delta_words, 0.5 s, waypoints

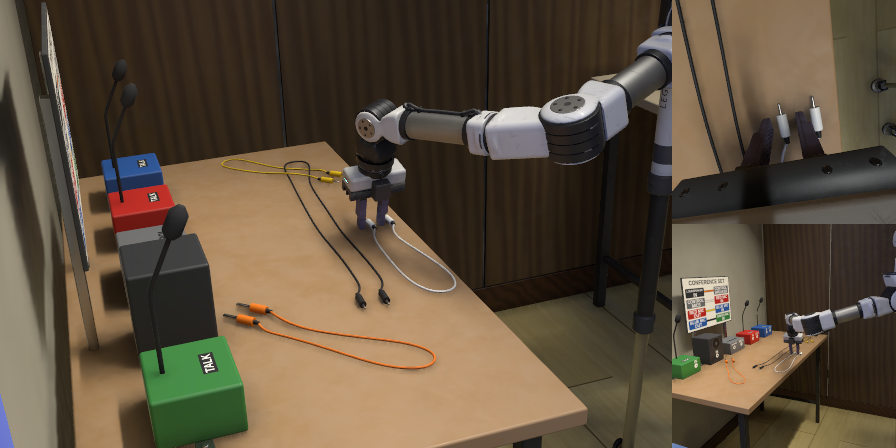R 30 689 1549, -9 97 23, 93 0 36, 30. Base. Camera 703, -2 41 91, 100 5 0

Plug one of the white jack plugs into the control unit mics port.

R right 0 close 30 B500500500
